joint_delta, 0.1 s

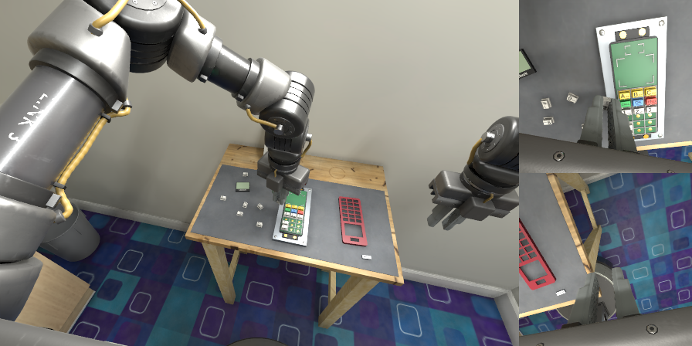R joints 121 45 -123 123 -70 13 -9, 447 -318 111, 0 0 -100, -13 -99 0, 18. L joints 114 -3 -126 97 -50 19 -15, 496 22 54, 0 0 -100, -42 -91 0, 8. Torso joints 609. Base. Camera 128 13 542, 67 11 -73, 17 -99 0

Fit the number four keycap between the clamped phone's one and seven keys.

R501500500500500501500500 L521482482527540500287498 T499 B500500500
